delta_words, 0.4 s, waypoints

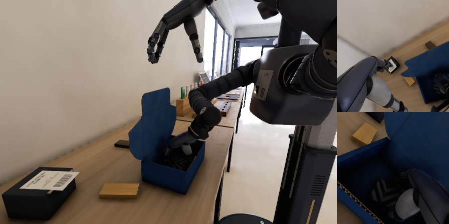R 35 358 561, -2 100 1, -97 -2 23, 50, tips 14 13 124, 21 78 125, 4 78 125, -13 76 121, -28 74 110. L 22 -19 457, 0 100 0, 97 0 -23, 96, tips 15 12 123, 21 -106 124, 4 -106 125, -13 -107 122, -28 -104 102. Base. Camera 1228, 0 26 96, 100 0 0

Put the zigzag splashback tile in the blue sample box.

R down 1 away 1 tipaway 0 open 3t500498500i500503500m500503500r500502500l500502500 L right 0
